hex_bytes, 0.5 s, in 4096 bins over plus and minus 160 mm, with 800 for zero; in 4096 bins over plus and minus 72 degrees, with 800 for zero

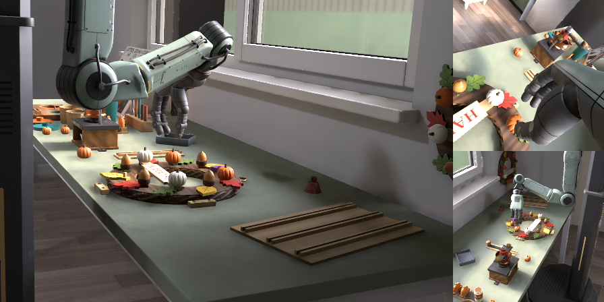R -127 265 1518, 0 100 0, -70 0 71, 39, tips 20 27 149, 31 85 150, 8 86 150, -13 48 79. Base. Camera 380, 1 20 98, 100 -5 0

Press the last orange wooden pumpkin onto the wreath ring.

7FC8048017F7804800A7680080080080080080080080080080080080064E8097BC
